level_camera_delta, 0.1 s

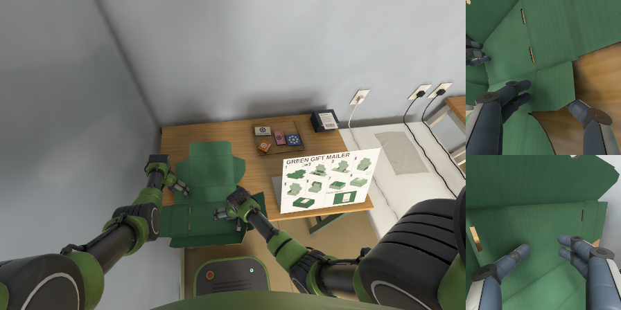R -47 989 257, -57 82 -5, -81 -58 -7, 43, tips 0 -30 144, 12 31 147, -12 31 147. L -243 989 372, 50 81 -30, -78 57 25, 38, tips 0 28 146, 12 -27 147, -12 -27 147. Base. Camera 1023, 0 86 51, 100 0 0

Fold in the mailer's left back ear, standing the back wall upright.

R500512500500500502533t500467500i500500500m500500500 L499493493497496503491t500496500i500505500m500505500 B500500500
